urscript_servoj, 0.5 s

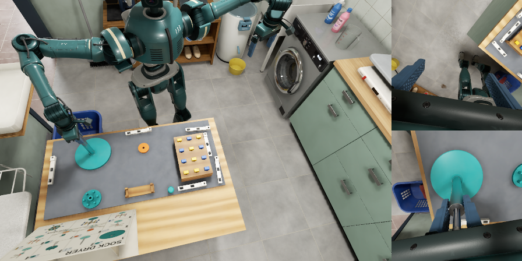R joints 68 119 -81 117 -85 76 -77, 219 -538 191, 0 0 -100, 97 -26 0, 24. L joints 139 53 -110 92 120 -109 39, 414 302 463, 0 0 -100, 0 -100 0, 110. Torso joints 480. Base. Camera 837 -418 1070, -35 34 -87, 59 80 7
servoj([1.1903, 2.0785, -1.4095, 2.0421, -1.4807, 1.3319, -1.3401]) # right
rq_move(199) # right
servoj([2.4273, 0.9265, -1.9139, 1.6124, 2.0895, -1.9069, 0.6861]) # left
rq_move(0) # left
set_torso([0.480])
set_base([0.000, 0.000, 0.0000])

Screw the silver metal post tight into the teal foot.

servoj([1.1768, 2.0777, -1.4041, 2.0342, -1.4693, 1.3271, -0.7431]) # right
rq_move(254) # right
servoj([2.4274, 0.9266, -1.9141, 1.6145, 2.0894, -1.9059, 0.6875]) # left
